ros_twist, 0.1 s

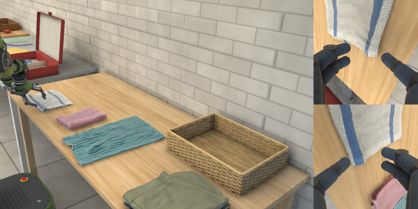R 265 -50 68, 62 -4 -79, 78 -11 62, 48, tips 0 -33 145, 12 32 146, -12 32 146. L 253 177 66, 62 1 -79, -79 -8 -61, 48, tips 0 33 146, 12 -32 146, -12 -32 146. Base. Camera -263 -1723 777, 59 70 -41, 77 -64 2

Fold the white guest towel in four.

right_twist: {linear: {x: 0.083, y: 0.009, z: 0.048}, angular: {x: 0.25, y: 0.19, z: -0.37}}
right_gripper: {position: 0.048}
right_thumb: {thumb_x: 0.000, thumb_y: 0.000, thumb_z: 0.000}
right_index: {index_x: 0.000, index_y: 0.000, index_z: 0.000}
right_middle: {middle_x: 0.000, middle_y: 0.000, middle_z: 0.000}
left_twist: {linear: {x: 0.018, y: -0.017, z: 0.048}, angular: {x: -0.21, y: 0.15, z: 0.44}}
left_gripper: {position: 0.048}
left_thumb: {thumb_x: 0.000, thumb_y: 0.000, thumb_z: 0.000}
left_index: {index_x: 0.000, index_y: 0.000, index_z: 0.000}
left_middle: {middle_x: 0.000, middle_y: 0.000, middle_z: 0.000}
cmd_vel: {linear: {x: 0.000, y: 0.000}, angular: {z: 0.00}}
